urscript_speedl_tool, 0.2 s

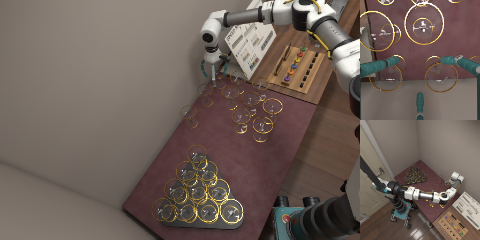R 2 903 803, 0 100 0, -91 0 -41, 94, tips 0 -54 200, 46 26 199, -46 27 200. Base. Camera 1069, -17 83 53, 98 20 0

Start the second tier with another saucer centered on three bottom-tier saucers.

speedl(in_tool([-0.113, -0.088, 0.027, 0.00, 0.02, 0.69]), a=5)
rq_move(118)
set_thumb([0.000, 0.000, 0.000])
set_index([0.000, 0.000, 0.000])
set_middle([0.000, 0.000, 0.000])
set_base([0.000, 0.000, 0.00])
